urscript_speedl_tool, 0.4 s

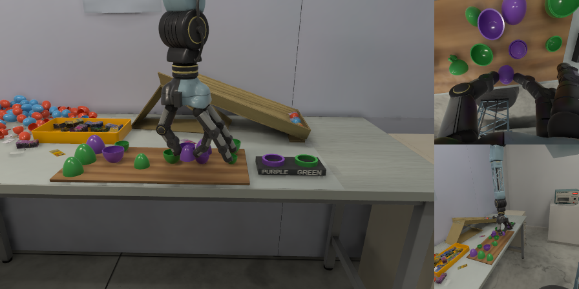R -71 286 728, 0 100 1, 98 0 -21, 27, tips 0 -27 175, 30 107 170, 0 24 178, -30 106 171. Camera 355, 0 35 94, 100 -1 0

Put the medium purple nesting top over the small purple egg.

speedl(in_tool([0.104, 0.041, -0.067, 0.00, 0.00, 0.65]), a=5)
rq_move(235)
set_thumb([0.000, 0.000, 0.000])
set_index([0.000, -0.013, 0.005])
set_middle([0.000, 0.000, 0.000])
set_ring([0.000, -0.018, 0.008])
